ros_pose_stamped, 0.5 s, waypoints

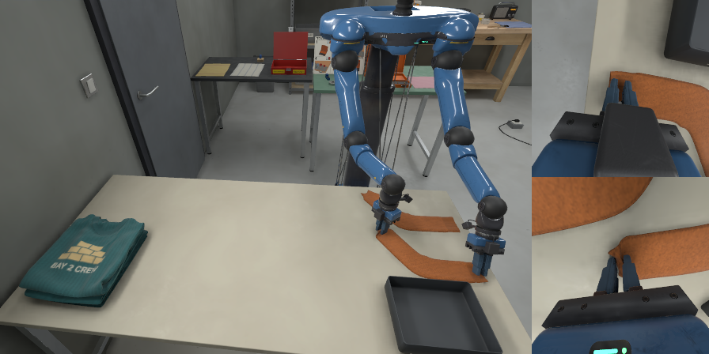R 622 -69 14, 3 3 -100, 82 57 4, 14. L 800 215 23, 50 -5 -87, -3 -100 4, 11. Base. Camera 1444 -433 907, -78 -9 -62, -9 100 -3
right_pose: {position: {x: 0.6222, y: -0.0690, z: 0.0139}, orientation: {x: 0.466, y: 0.885, z: 0.020, w: 0.009}}
right_gripper: {position: 0.0141}
left_pose: {position: {x: 0.7997, y: 0.2153, z: 0.0232}, orientation: {x: 0.966, y: -0.011, z: 0.258, w: 0.023}}
left_gripper: {position: 0.0115}
base: {forward: 0.0000, left: 0.0000, turn_left: 0.000}

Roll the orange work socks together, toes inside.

right_pose: {position: {x: 0.6289, y: -0.0647, z: 0.0116}, orientation: {x: 0.466, y: 0.885, z: 0.020, w: 0.009}}
right_gripper: {position: 0.0015}
left_pose: {position: {x: 0.8000, y: 0.2088, z: 0.0211}, orientation: {x: 0.966, y: -0.011, z: 0.258, w: 0.023}}
left_gripper: {position: 0.0001}
base: {forward: 0.0000, left: 0.0001, turn_left: 0.000}
